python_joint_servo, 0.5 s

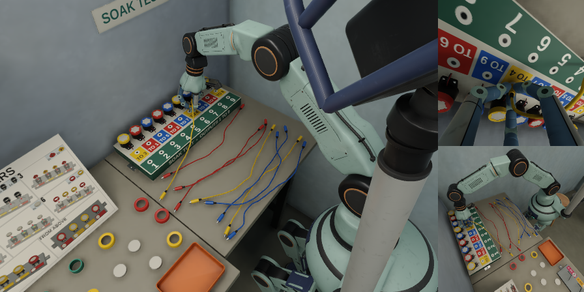R joints 10 40 65 14 62 -106, 617 -61 57, 9 17 -98, -1 98 17, 4, tips 0 -8 145, 9 8 143, -9 5 143. Torso joints 169. Base. Camera -1 489 781, 43 -49 -76, -77 -64 -3
arm.servo_j([0.171, 0.704, 1.127, 0.249, 1.076, -1.856])
arm.gripper.move(0.004)
arm.move_thumb(0.000, -0.008, 0.145)
arm.move_index(0.009, 0.008, 0.143)
arm.move_middle(-0.009, 0.005, 0.143)
torso.move(0.169)
base.move(0.000, 0.000, 0.000)

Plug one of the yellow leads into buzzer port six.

arm.servo_j([0.172, 0.711, 1.130, 0.256, 1.071, -1.862])
arm.gripper.move(0.022)
arm.move_thumb(0.000, 0.016, 0.128)
arm.move_index(-0.018, -0.010, 0.121)
arm.move_middle(0.018, -0.010, 0.121)
